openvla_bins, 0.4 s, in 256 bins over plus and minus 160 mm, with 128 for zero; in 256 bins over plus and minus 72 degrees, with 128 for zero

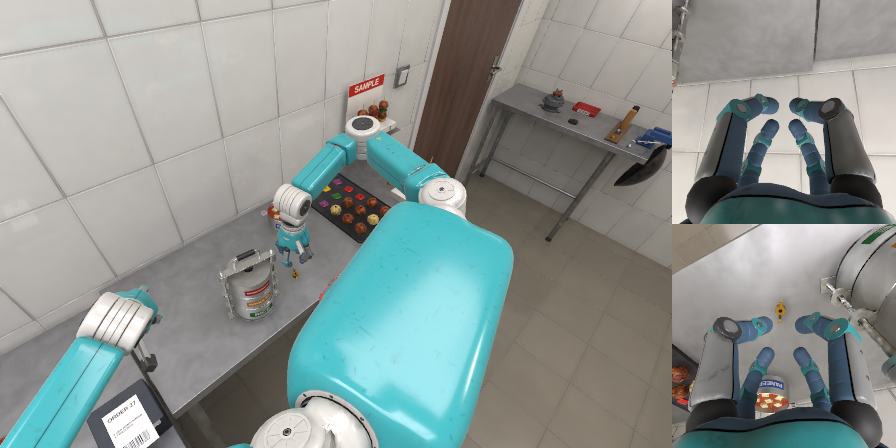R -117 92 965, -8 68 73, -92 -33 21, 34, tips 0 -24 123, 24 0 123, 0 24 123, -24 0 123. L -385 165 662, -41 14 90, -31 91 -28, 20, tips 0 17 123, 16 0 123, 0 -16 123, -16 0 123. Base. Camera 863, 6 -71 -70

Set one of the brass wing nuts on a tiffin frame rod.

127 143 162 124 132 128 70 128 128 128 128 128 128 128 128 128 128 128 128 128 128 128 128 128 128 39 128 128 128 128 128 128 128 128 128 128 128 128 128 128 128
